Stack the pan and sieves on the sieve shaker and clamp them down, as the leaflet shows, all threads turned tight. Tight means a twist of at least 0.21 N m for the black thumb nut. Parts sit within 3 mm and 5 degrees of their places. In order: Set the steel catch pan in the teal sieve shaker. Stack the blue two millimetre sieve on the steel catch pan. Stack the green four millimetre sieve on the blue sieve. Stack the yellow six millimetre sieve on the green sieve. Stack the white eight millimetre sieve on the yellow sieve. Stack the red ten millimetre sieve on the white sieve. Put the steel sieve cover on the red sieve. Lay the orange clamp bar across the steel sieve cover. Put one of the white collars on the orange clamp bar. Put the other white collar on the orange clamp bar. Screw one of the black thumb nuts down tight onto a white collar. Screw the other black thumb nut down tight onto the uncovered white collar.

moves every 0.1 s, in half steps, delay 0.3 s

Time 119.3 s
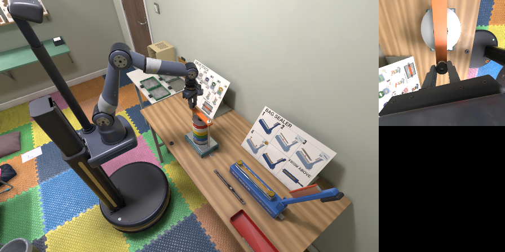C546 R499692479501600500432501427027e422602465

R500498502500572500500
R500498502500550500500
R500498502500540500500
R500498502500536500500
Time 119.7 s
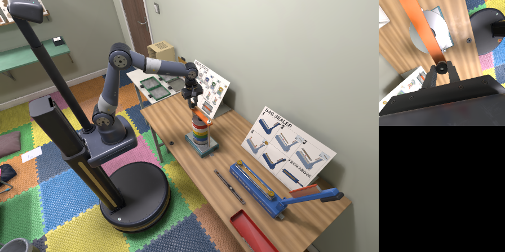C546 R499692479501600500404501472027e422602465

R500498502500536500500
R500498502502540500500
R500498502502564498500
R500498502500592498500
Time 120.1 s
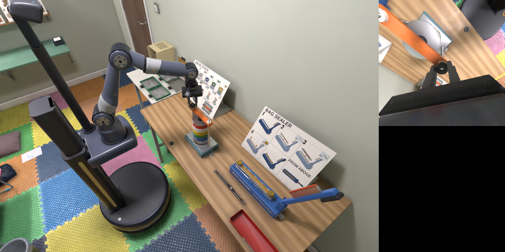C546 R499692479501600500400501502027e422602465

R500498502500606500500
R500498502500600498500
R500498502500570498500
R502498502500536500500
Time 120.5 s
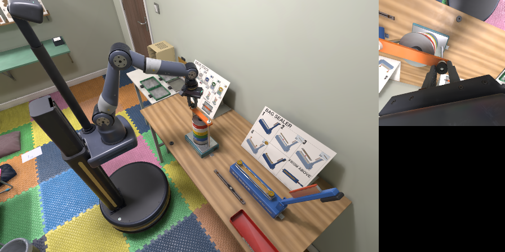C546 R499692479501600500415501553027e422602465

R502498502500522500500
R502498502500518498500
R502498502502518498500
R502498502500516498500
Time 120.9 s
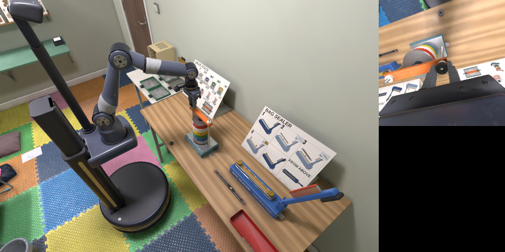C546 R499692479500600500447500585027e422602465

R502498500500510498500
hold
hold
R502498502500476500511
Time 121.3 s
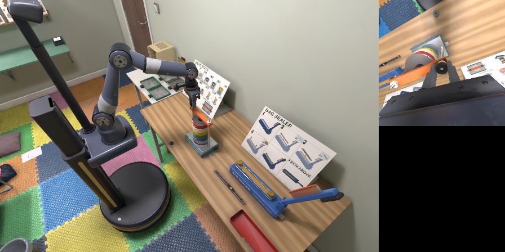C546 R499692479501600500458501591027e422602465

R502498502500450500500
R500498500502420500500
R498498498502400500500
R498498498500390498500
